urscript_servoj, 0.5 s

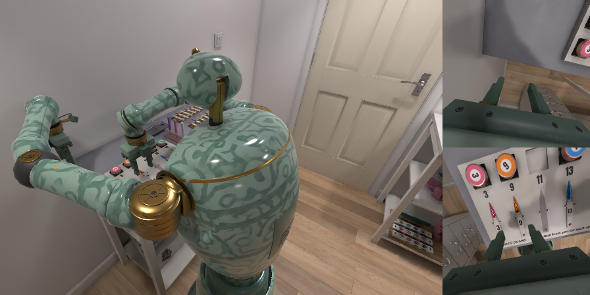R joints 112 2 -88 100 133 -110 135, 407 67 72, 0 0 -100, -3 -100 0, 50. L joints 109 23 -87 54 131 -119 -19, 667 213 82, 0 0 -100, -100 1 0, 50. Torso joints 207. Base. Camera -169 420 625, 44 -68 -59, -82 -57 3
servoj([1.9464, 0.0341, -1.5394, 1.7470, 2.3200, -1.9238, 2.3640]) # right
rq_move(139) # right
servoj([1.9010, 0.4016, -1.5175, 0.9449, 2.2846, -2.0728, -0.3351]) # left
rq_move(139) # left
set_torso([0.207])
set_base([0.000, 0.000, 0.0000])

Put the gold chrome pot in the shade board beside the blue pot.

servoj([1.9683, 0.4419, -1.5480, 2.0715, 2.3584, -1.9298, 2.3427]) # right
servoj([1.9011, 0.4020, -1.5175, 0.9459, 2.2846, -2.0731, -0.3344]) # left
